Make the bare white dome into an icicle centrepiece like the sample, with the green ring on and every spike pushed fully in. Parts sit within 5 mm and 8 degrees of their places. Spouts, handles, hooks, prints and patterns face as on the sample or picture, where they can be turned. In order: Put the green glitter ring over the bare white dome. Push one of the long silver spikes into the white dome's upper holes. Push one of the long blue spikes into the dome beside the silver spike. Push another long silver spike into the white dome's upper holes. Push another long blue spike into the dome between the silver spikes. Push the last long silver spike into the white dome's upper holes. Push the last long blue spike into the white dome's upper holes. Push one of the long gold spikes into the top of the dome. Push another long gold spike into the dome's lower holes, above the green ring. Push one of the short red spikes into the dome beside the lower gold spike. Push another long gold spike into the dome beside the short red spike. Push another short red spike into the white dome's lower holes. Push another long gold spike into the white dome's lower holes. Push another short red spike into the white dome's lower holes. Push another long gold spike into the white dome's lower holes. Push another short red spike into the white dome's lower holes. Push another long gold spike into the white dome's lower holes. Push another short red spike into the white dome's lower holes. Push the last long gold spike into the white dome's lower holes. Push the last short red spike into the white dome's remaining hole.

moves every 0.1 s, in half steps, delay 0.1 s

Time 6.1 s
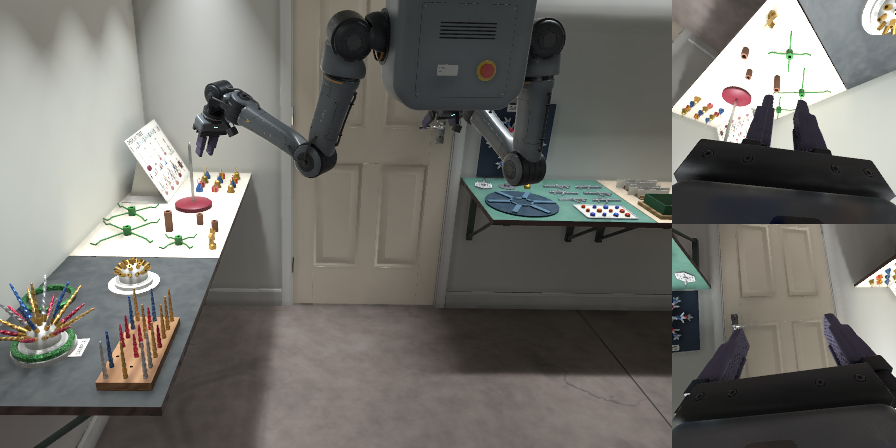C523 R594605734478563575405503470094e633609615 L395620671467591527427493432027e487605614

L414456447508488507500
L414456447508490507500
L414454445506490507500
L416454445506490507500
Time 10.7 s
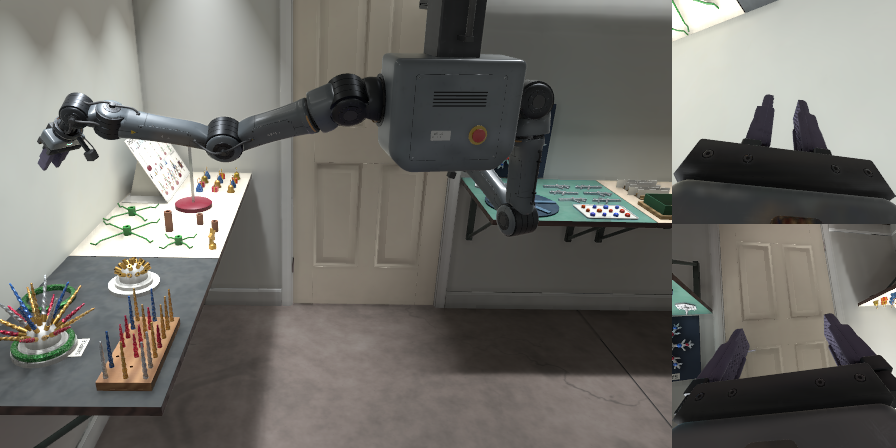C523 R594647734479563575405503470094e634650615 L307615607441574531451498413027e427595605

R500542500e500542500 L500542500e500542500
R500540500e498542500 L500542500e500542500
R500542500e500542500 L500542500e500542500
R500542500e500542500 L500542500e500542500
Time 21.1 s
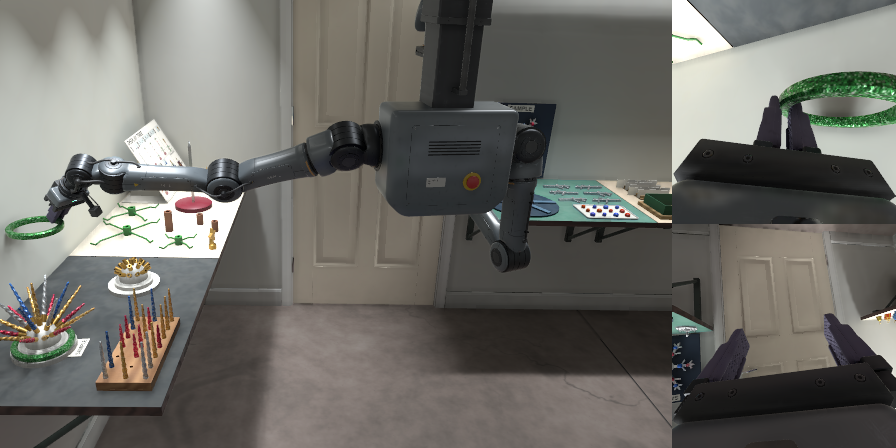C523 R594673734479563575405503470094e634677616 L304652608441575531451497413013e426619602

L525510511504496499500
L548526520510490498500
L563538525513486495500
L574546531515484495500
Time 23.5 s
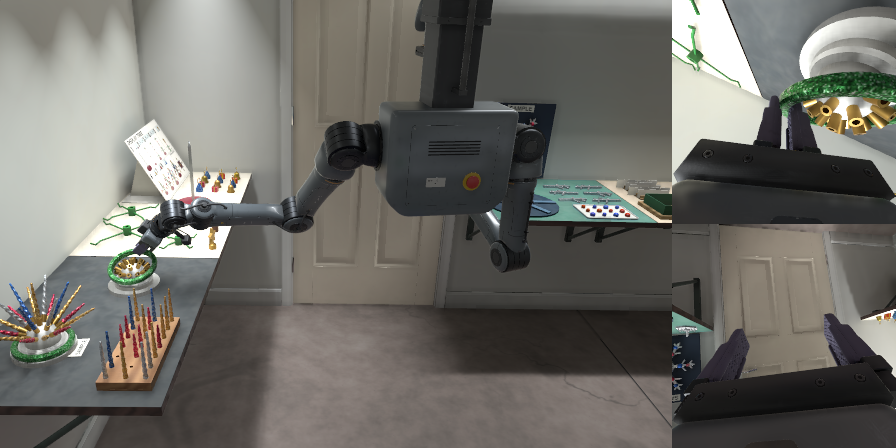C523 R594673734479563575405503470094e634677616 L352688632436569534485532406013e474658639

L501518514482500502500
L502518510476500503500
R500500500 L502520508474500504500
L502522508474500504500
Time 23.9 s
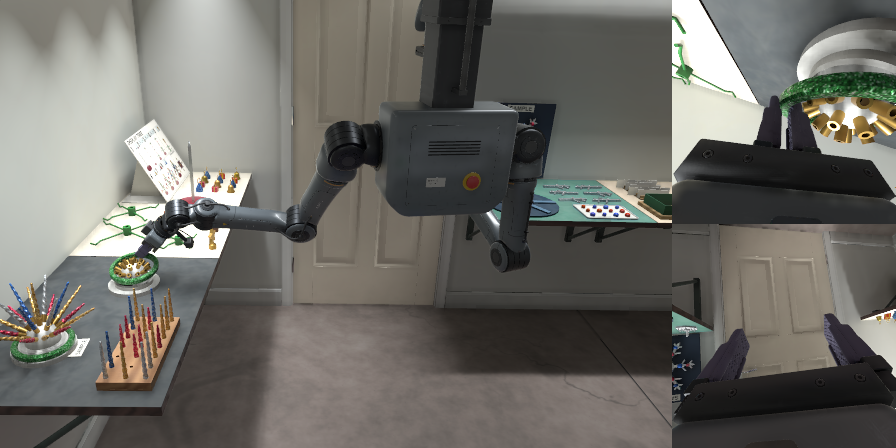C523 R594673734479563575405503470094e634677616 L352692634435572522485516402013e477664631

L501524506476502503500
L501526506476500503500
L501528504477500505500e500510473
L500528500480500504500e500506484
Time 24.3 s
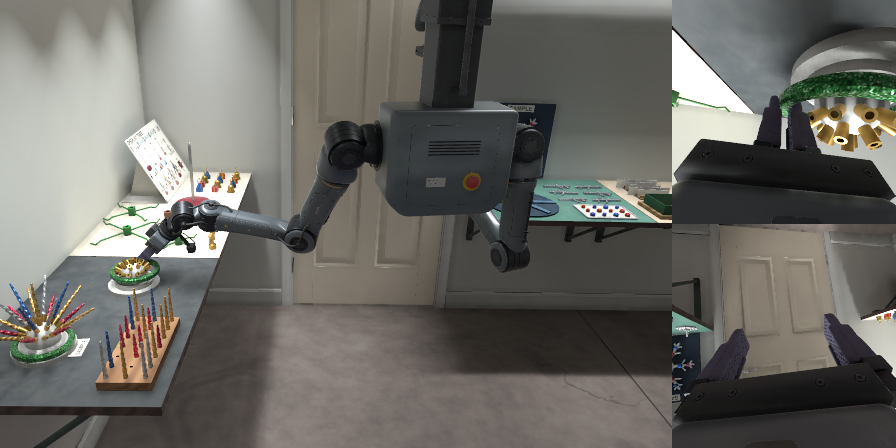C523 R594673734479563575405503470094e634677616 L352698635432573509485497401013e478667623

L500528500486500501500
L500520500492500500500
L500512498494500501510
L500508500498500500508
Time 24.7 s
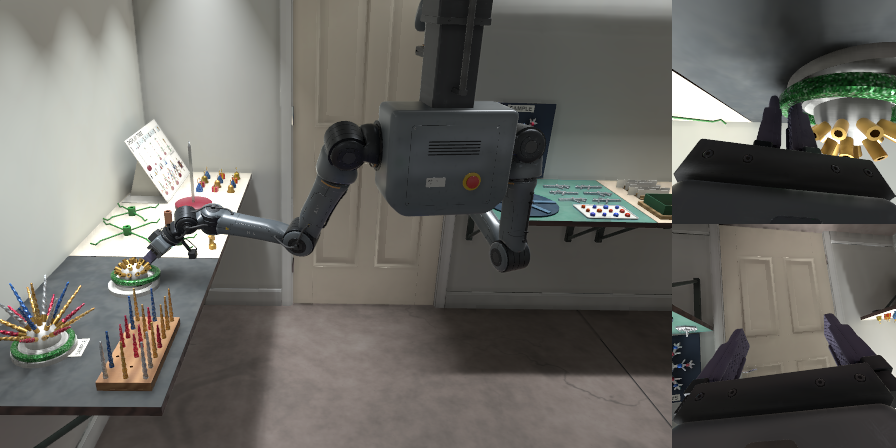C523 R594673734478563575405503470094e634677616 L352702635431573502485489402013e478668621

L500506502
hold
hold
hold
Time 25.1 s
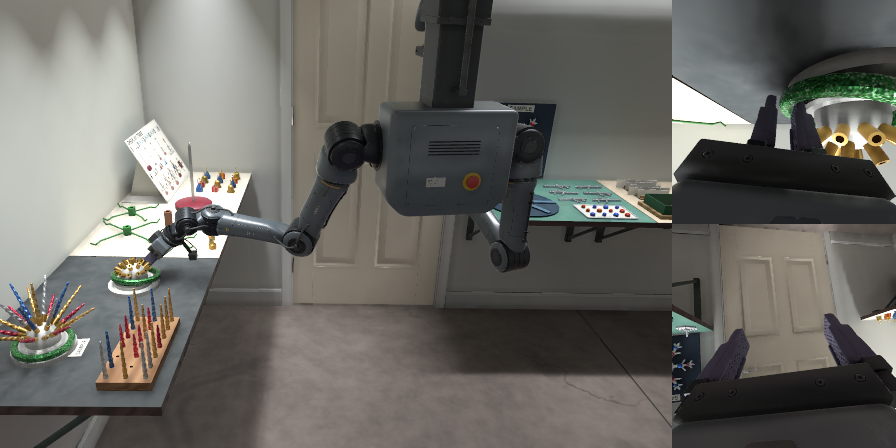C523 R594673734479563575405503470094e634677616 L352703635432573502485489402021e478668621

hold
hold
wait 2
L500494500486500501500
L498490500472500502500
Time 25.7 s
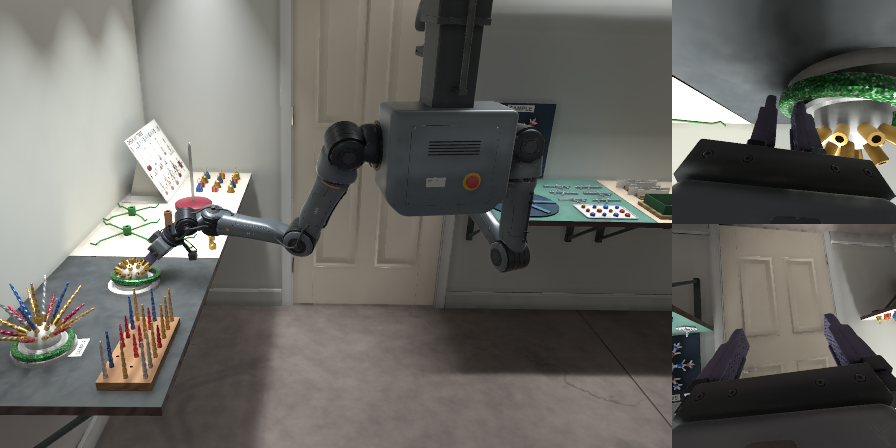C523 R594673734479563575405503470094e634677616 L353702635431573500485485402021e477668620

L498488502468500503500
L500486502470500503500
L500492500468500503500
L499500496468500505500
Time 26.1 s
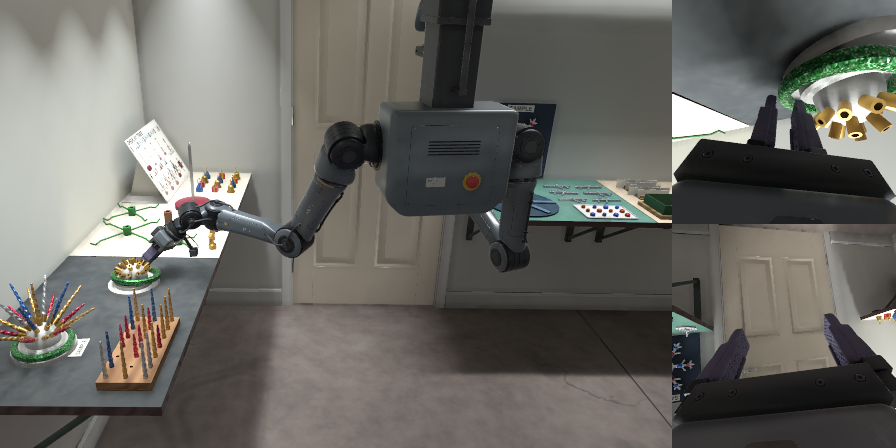C523 R594673734479563575405503470094e634677616 L352700636429569483485462409021e471667616

L499502494468500505500
L500502492470500505500
L500502492476500503500
L498502490484500502500
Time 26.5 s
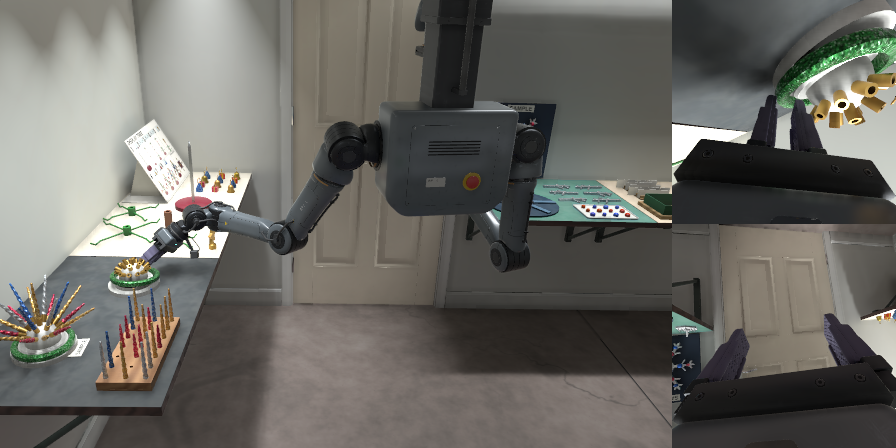C523 R594673734479563575405503470094e634677616 L352701634427561469487443419021e467665615

L498502492490498500500
hold
L502496502498500500500
L509494504
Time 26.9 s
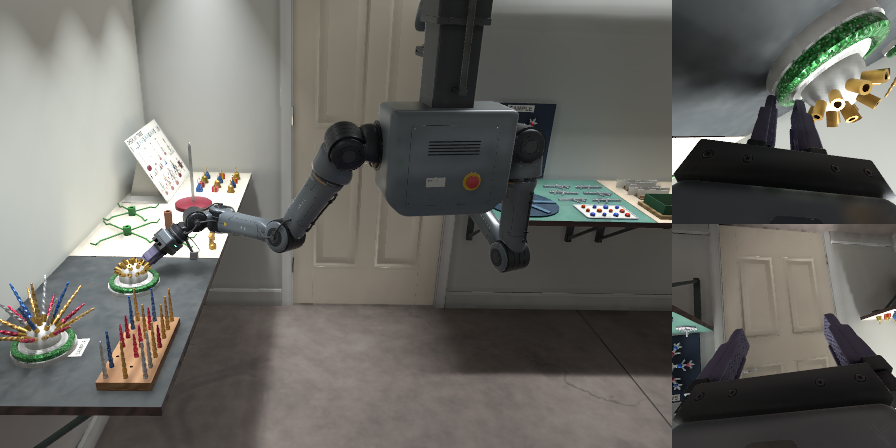C523 R594673734479563575405503470094e634677616 L352700633427559465488439422021e466664616

L518488515501502504500
L522482524501504506500
L523482530501506506500
L521484530501504506500
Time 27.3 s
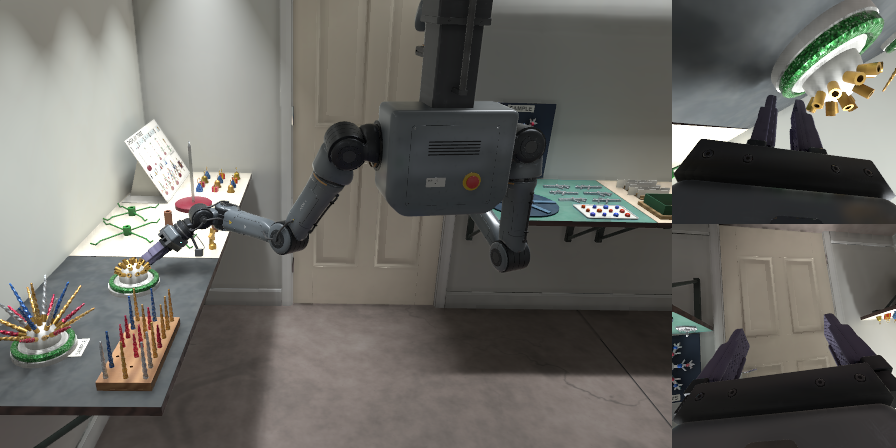C523 R594673734479563575405503470094e634677616 L357697638424556468488439422021e469666615

L512490518501502504500
hold
hold
hold
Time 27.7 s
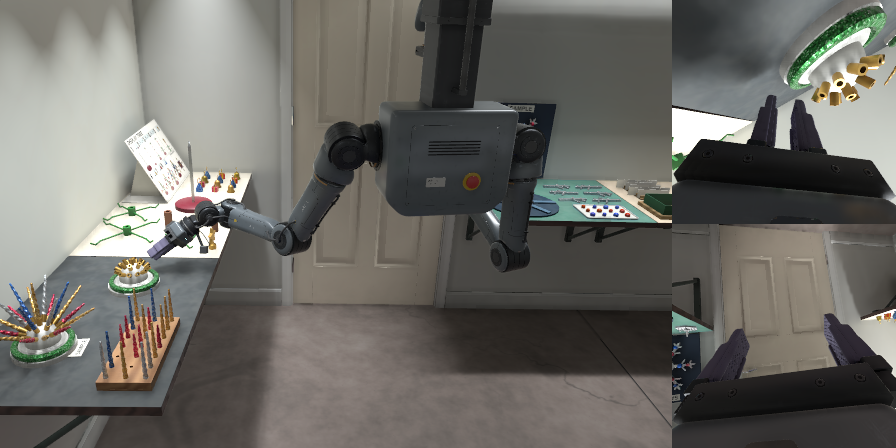C523 R594673734479563575405503470094e634677616 L358696640423555469488439422021e470666616

L505490493504500501503
L508478482509502504500
L516472460514502507500
L522470436519504510500
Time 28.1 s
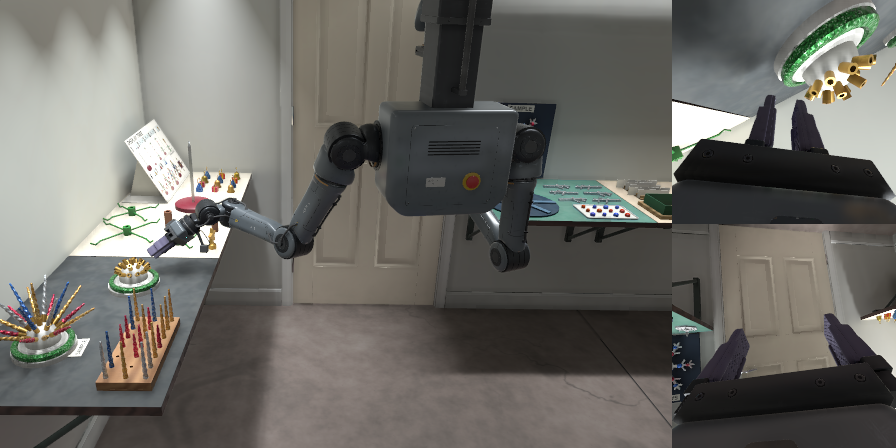C523 R594673735478563575405503470094e634677616 L360692636421555473489444418024e474669610

L527468420521506512500
L529468410521506514500
L529468408520504514500
L528470406517504513500
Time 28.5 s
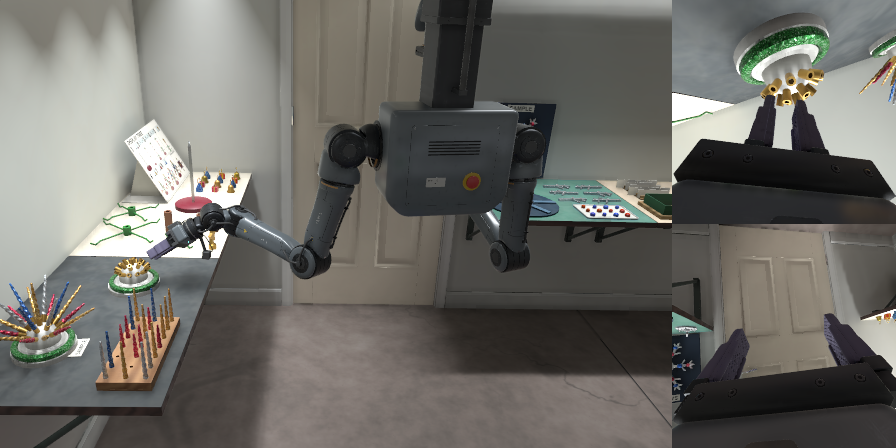C523 R594673734478563575405503470094e633677616 L366685617415551485490456411024e489675591

L528472406517504511500
L528474406517504511500
L530476405516504509500
L530476407516504507500
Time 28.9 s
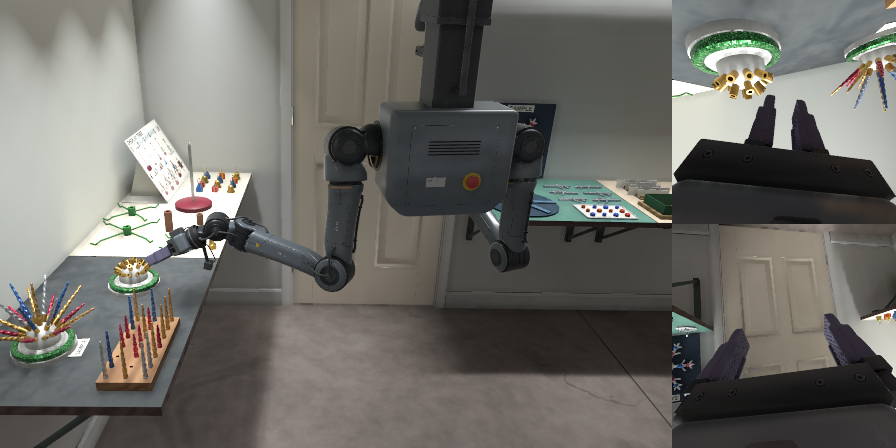C523 R594673734478563575405503470094e633677616 L372679595411546493491467406024e506675579

L530476407516504507500
L529480408516502507500
L530482405513502505500
L532482405513502501500
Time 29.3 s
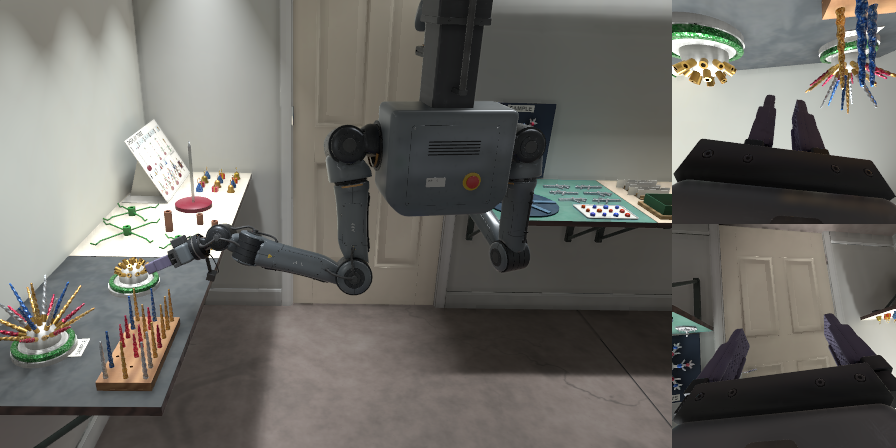C523 R594673734478563575405503470094e633677616 L379674574409542499491478403024e516672570

L534484402513500501500
L534488404512500499500
L536490404512498497500
L536494404512496497500
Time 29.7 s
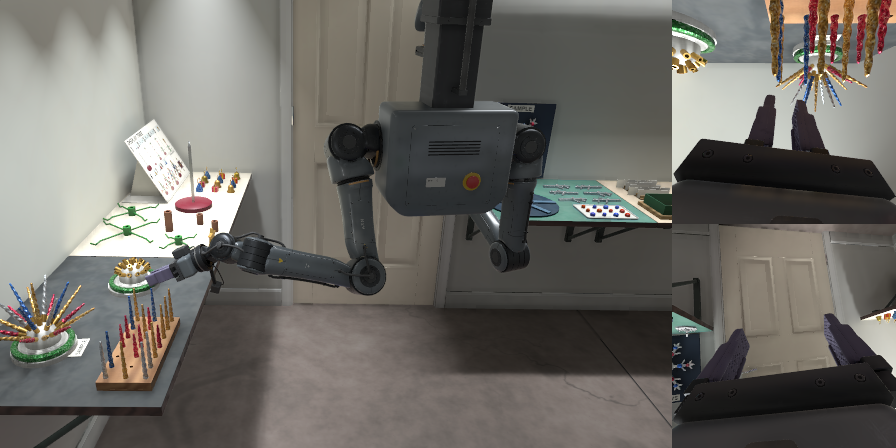C523 R594673734478563575405503470094e633677616 L386671553410543502491486401024e521666557

L536498404511496495500
L538502403509496494500
L538510403508496492500e510480473
L538522403508494488500e499490486
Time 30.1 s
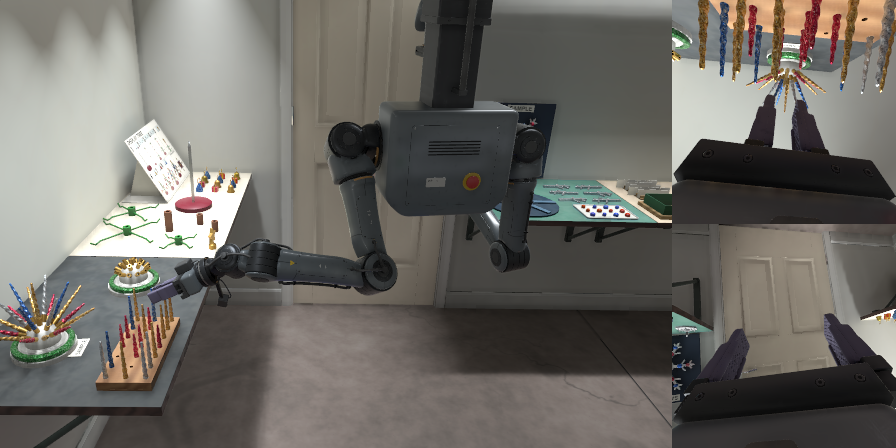C523 R594673734478563575405503470094e633677616 L394672531412547503494494400024e525660549

L532536413507492486500e494488483
L521548421505492487500e493486477
L503560438504494489500
L486564456504494491500
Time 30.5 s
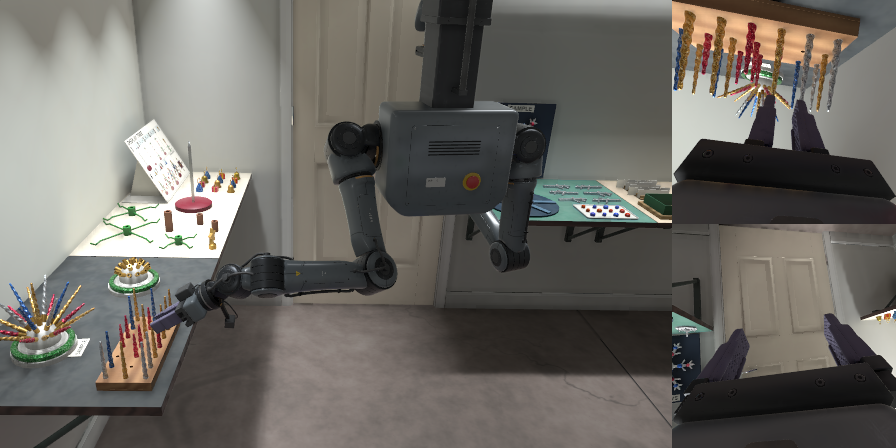C523 R594673734479563575405503470094e633677616 L398682514416555501499499400024e523657545

L474558477503496493500e473496488
L471548490e474498492
L474536495
L479526499
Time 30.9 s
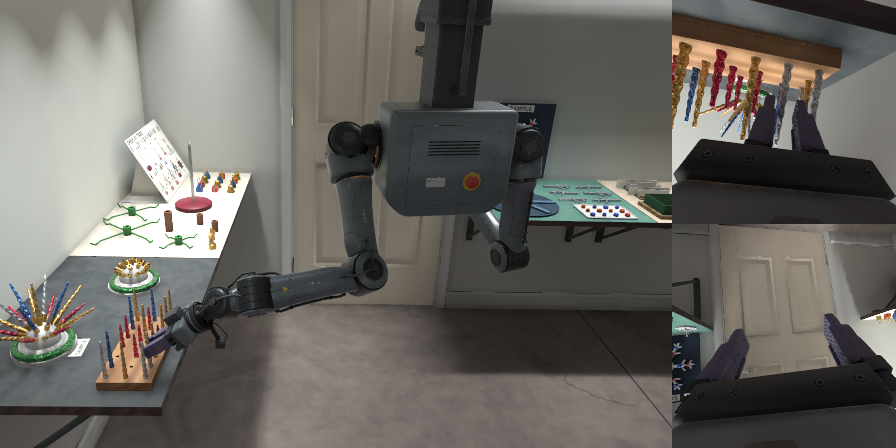C523 R594673734478563575405503470094e634677616 L393692511418557500500500400024e517657543

L490514500
hold
hold
hold
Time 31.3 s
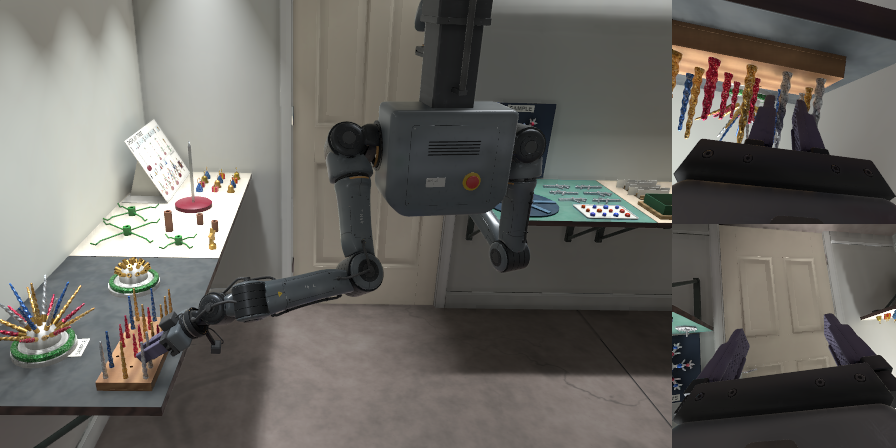C523 R594673734479563575405503470094e634677616 L391694511418557500500500400024e516658543

L499500504
L499500506500500500476
hold
hold
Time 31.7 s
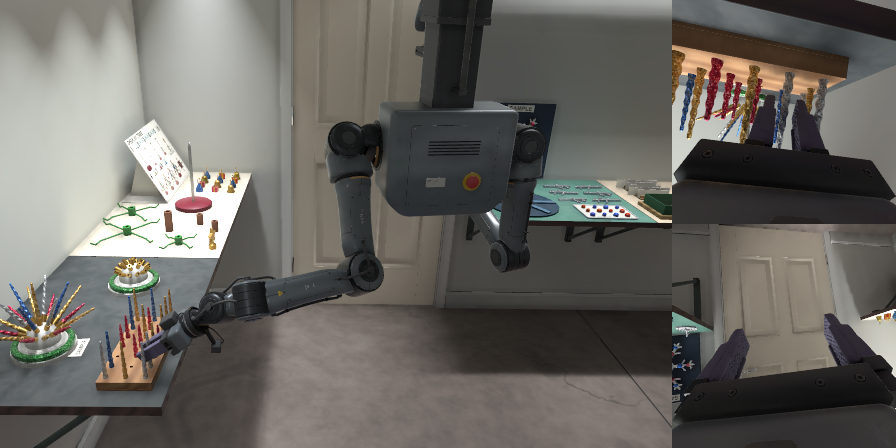C523 R594673734479563575405503470094e634677616 L391694511418557500500500400024e516658544

hold
hold
hold
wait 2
L500482500
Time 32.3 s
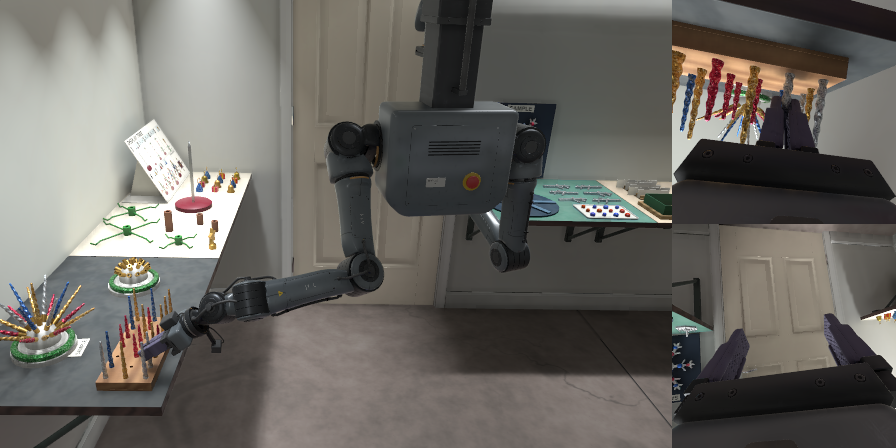C523 R594673734479563575405503470094e634677616 L391694511418557500500500400009e516658544

L498464502
L495446505502502498500
L487432513505504495500
L471428533505506495500
